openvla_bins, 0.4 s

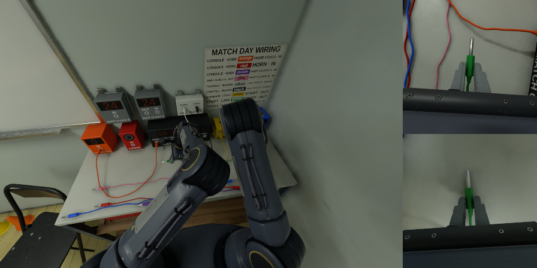R 246 117 845, 36 46 81, 43 69 -58, 13. L -155 135 756, -42 68 61, -22 -72 66, 13. Base. Camera 725, 0 -69 -72

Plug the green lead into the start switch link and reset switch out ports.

131 119 122 137 93 100 1 169 130 118 144 163 165 0 128 128 128
